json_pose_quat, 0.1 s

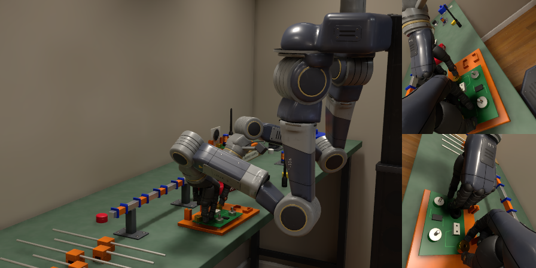R 376 26 38, 0 0 -100, 51 86 0, 5, tips 10 32 124, 18 60 125, 7 44 69, -10 42 62, -21 40 56. L 348 128 36, 1 -1 -100, -12 99 -1, 4, tips 12 -33 124, 16 -60 125, 6 -44 74, -10 -40 66, -21 -39 60. Base. Camera -312 1389 533, 47 -86 -19, -88 -48 1
{"right": {"position": [0.376, 0.026, 0.038], "rotation": [0.001, 0.267, 0.964, 0.001], "gripper": 0.005, "thumb": [0.010, 0.032, 0.124], "index": [0.018, 0.060, 0.125], "middle": [0.007, 0.044, 0.069], "ring": [-0.010, 0.042, 0.062], "little": [-0.021, 0.040, 0.056]}, "left": {"position": [0.348, 0.128, 0.036], "rotation": [0.004, -0.058, 0.998, -0.004], "gripper": 0.004, "thumb": [0.012, -0.033, 0.124], "index": [0.016, -0.060, 0.125], "middle": [0.006, -0.044, 0.074], "ring": [-0.010, -0.040, 0.066], "little": [-0.021, -0.039, 0.060]}, "base": [0.000, 0.000, 0.000]}

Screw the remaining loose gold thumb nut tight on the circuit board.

{"right": {"position": [0.374, 0.027, 0.037], "rotation": [-0.001, 0.266, 0.964, 0.000], "gripper": 0.000, "thumb": [0.016, 0.029, 0.125], "index": [0.016, 0.062, 0.125], "middle": [0.007, 0.044, 0.070], "ring": [-0.010, 0.042, 0.061]}, "left": {"position": [0.348, 0.129, 0.023], "rotation": [0.000, -0.060, 0.998, 0.000], "gripper": 0.006, "thumb": [0.018, -0.034, 0.125], "index": [0.014, -0.065, 0.127], "ring": [-0.010, -0.040, 0.067], "little": [-0.021, -0.039, 0.059]}}
